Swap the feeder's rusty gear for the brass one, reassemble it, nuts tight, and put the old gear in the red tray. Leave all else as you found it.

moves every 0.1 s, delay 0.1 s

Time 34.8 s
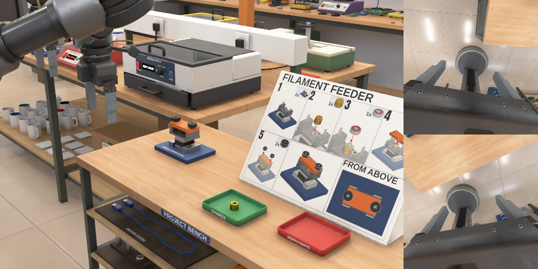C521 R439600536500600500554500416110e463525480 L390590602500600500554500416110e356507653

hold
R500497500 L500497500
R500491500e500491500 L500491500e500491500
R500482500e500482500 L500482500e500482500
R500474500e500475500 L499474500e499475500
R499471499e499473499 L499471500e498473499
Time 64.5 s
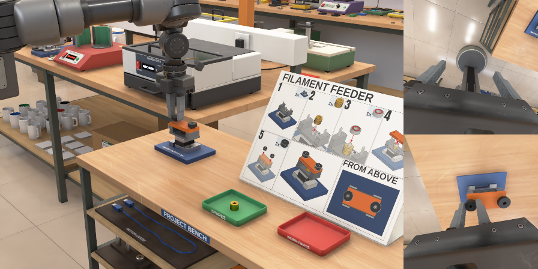C521 R478627608500600500577500436024e484537552 L383570628500600500574500433110e336487668

R499499500500487500500
R499499500500464500500e499491501
R499499500500444500500
R499499500500435500500e497485503
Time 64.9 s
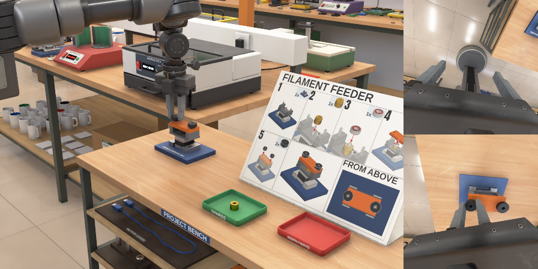C521 R478627608501600500595500468024e483534553 L383570628500600500574500433110e336487668

R499499500500433500500
R500499500500433500500
R500499500500433500500e495484505
R500499500500433500500
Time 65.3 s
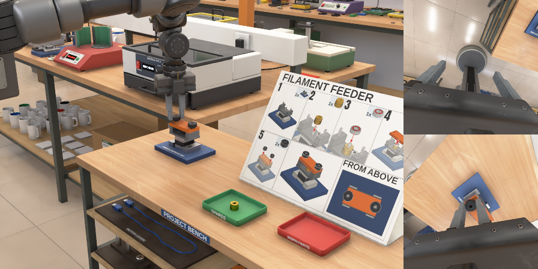C521 R478627608500600500591500542024e482531554 L383570628500600500574500433110e336487668

R500499500499433500500e496489504
R500499500499433500500
R500499500499433500500e500500500
R500499500500433500500
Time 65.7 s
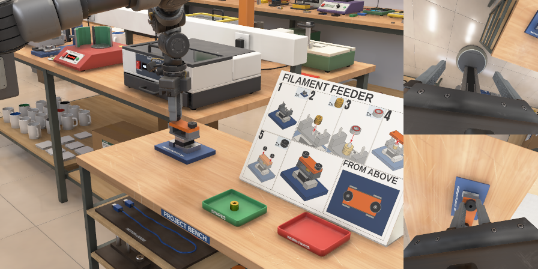C521 R478627608500600500526500597024e481526555 L383570628500600500574500433110e336487668

R500499500500433500500e501502499
R500499500500433500500
R500499500500434500500e501502499
R500499501500433500500
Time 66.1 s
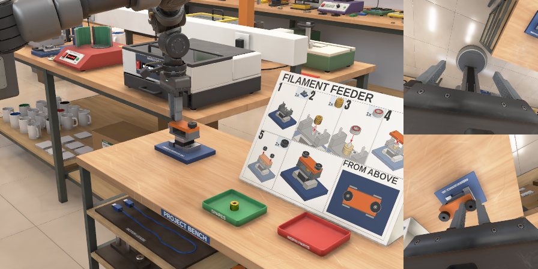C521 R478627608500600500443500582024e481526555 L383570628500600500574500433110e336487668

R500499501500434500500e500503501
R500499501500433500500
R500499501500433500500e500501500
R500499501500433499500e500500500
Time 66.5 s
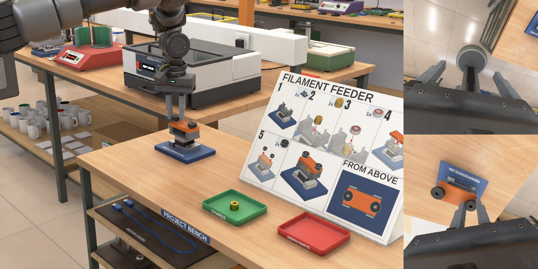C521 R478627608500600500401500510024e481526555 L383570628500600500574500433110e336487668

R500499501500433500500e500500500
R500499501500432500500e499497501
R499499501500432500500e499500502
R499499501500434500500
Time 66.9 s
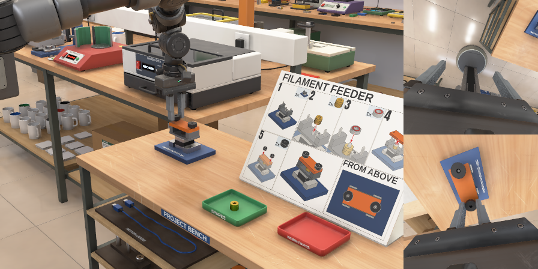C521 R478627608500600500428500431024e481526555 L383570628500600500574500433110e336487668

R499499501500446500500
R499499501500469500500
hold
hold
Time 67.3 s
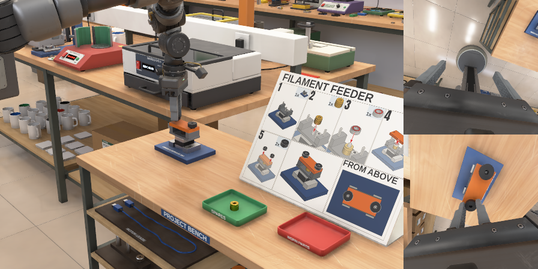C521 R478627608500600500480500402024e480524556 L383570628500600500574500433110e336487668

hold
R499499500500501500510
hold
hold
hold
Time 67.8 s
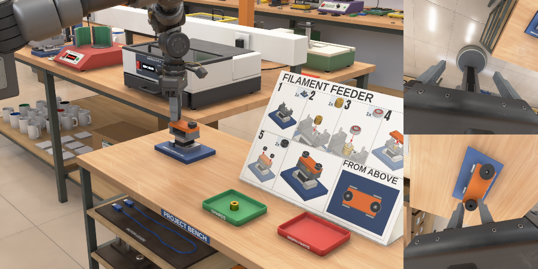C521 R478627608500600500479500402034e480524556 L383570628500600500574500433110e336487668

R500500500500513500500
R500500500500536500500
R500501500501556500500
R500500500501565500500
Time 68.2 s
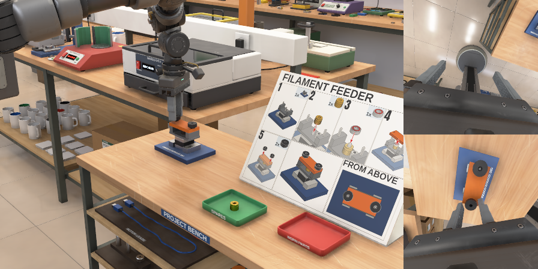C521 R478627609500600500453500412034e480525556 L383570628500600500574500433110e336487668

R500501499500566500500
R500500500500567500500
R500500499500567500500e503511497
R500500500500567500500
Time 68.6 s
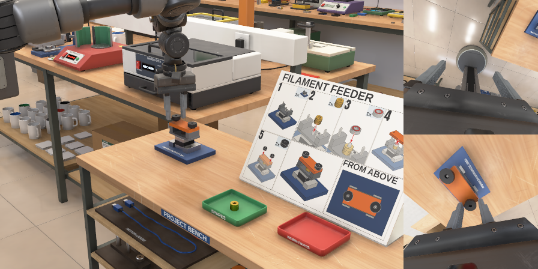C521 R478627608500600500403500478034e483531554 L383570628500600500574500433110e336487668

R500500500500566500500
R500500500500567500500e501505499
R500500500500567500500
R500500500500567500500e499495501
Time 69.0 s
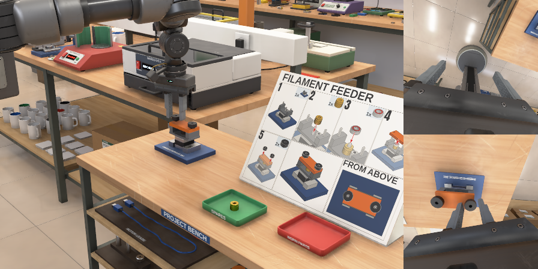C521 R478627608500600500420500560034e484535552 L383570628500600500574500433110e336487668

R499500500500567500500
R500499499500567500500e499495501
R500500500500567500500
R500500500500567500500e500498500
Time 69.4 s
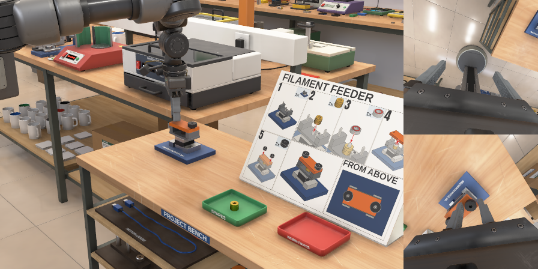C521 R478627608500600500505500600034e483534552 L383570628500600500574500433110e336487668

R499501500500566500500e500500500
R500500500500567500500e499497501
R500500500500566500500e500499500
R500500500500567500500e501501499
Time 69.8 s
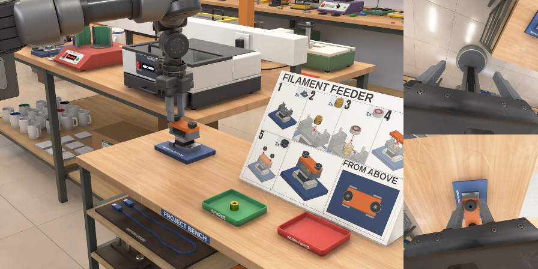C521 R478627608500600500572500569034e483534553 L383570628500600500574500433110e336487668

R500500500500566500500e501501499
R500500500500567500500e501501499
R500500500500567500500e500499500
R499500500500567500500
